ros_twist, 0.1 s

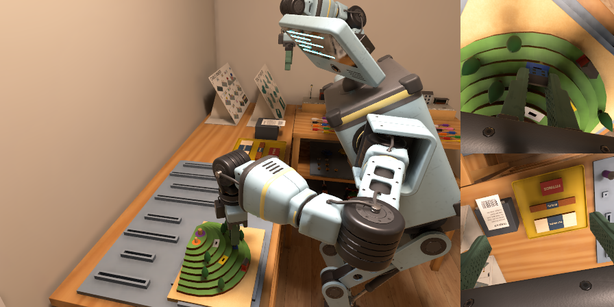R 352 -251 395, 0 0 -100, 0 100 0, 110. L 430 427 81, 0 0 -100, -41 91 0, 20. Base. Camera 288 1016 635, 21 -86 -46, -97 -23 -2

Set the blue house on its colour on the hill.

right_twist: {linear: {x: 0.000, y: 0.000, z: 0.000}, angular: {x: 0.00, y: 0.00, z: 0.00}}
right_gripper: {position: 0.110}
left_twist: {linear: {x: 0.000, y: 0.001, z: -0.027}, angular: {x: 0.00, y: 0.00, z: 0.00}}
left_gripper: {position: 0.017}
cmd_vel: {linear: {x: 0.000, y: 0.000}, angular: {z: 0.00}}
